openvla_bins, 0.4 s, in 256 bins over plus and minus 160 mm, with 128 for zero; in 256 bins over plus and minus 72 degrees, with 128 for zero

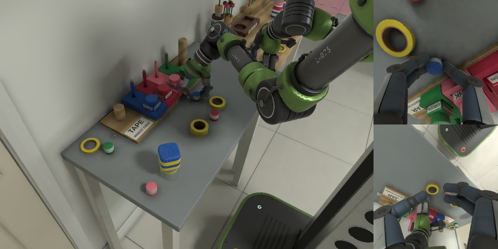R 223 -172 917, -19 69 70, 21 73 -65, 26, tips 0 -22 129, 12 21 131, -12 20 130. L 33 -107 1022, -4 69 72, -97 14 -18, 23, tips 0 20 146, 12 -20 147, -12 -21 147. Base. Camera 689, 3 -69 -72

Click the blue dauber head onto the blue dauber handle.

128 128 128 128 128 128 52 128 128 128 128 128 128 128 128 128 125 120 118 129 128 127 8 128 104 116 128 147 120 128 148 120 128 128 128
